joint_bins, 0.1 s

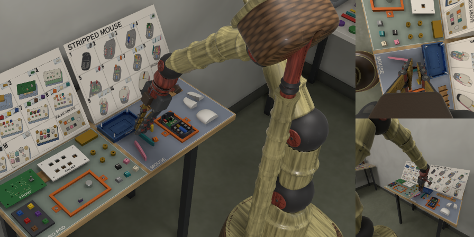R joints -9 2 29 102 24 35 -104, 574 155 76, 20 27 -94, 98 4 22, 12. Torso joints 46. Base. Camera -556 874 1327, 59 -46 -67, -57 -82 6

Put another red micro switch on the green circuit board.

138 125 132 128 136 127 106 18 128 128 128 128
